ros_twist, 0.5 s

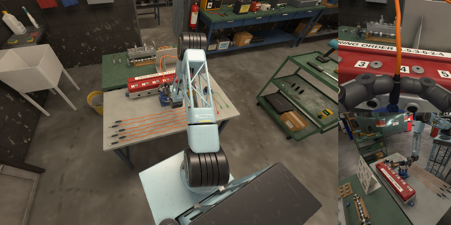R 830 -203 176, 98 -13 -14, -12 -99 4, 7, tips 0 -14 157, 30 94 176, 0 17 158, -30 96 176. Base. Camera 5 171 975, 53 -27 -81, -45 -89 0

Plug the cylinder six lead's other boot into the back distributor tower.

twist: {linear: {x: 0.001, y: 0.000, z: -0.024}, angular: {x: 0.00, y: -0.02, z: 0.00}}
gripper: {position: 0.000}
thumb: {thumb_x: 0.000, thumb_y: 0.000, thumb_z: 0.000}
index: {index_x: 0.000, index_y: 0.000, index_z: 0.000}
middle: {middle_x: 0.000, middle_y: 0.000, middle_z: 0.000}
ring: {ring_x: 0.000, ring_y: 0.000, ring_z: 0.000}
cmd_vel: {linear: {x: 0.000, y: 0.000}, angular: {z: 0.000}}
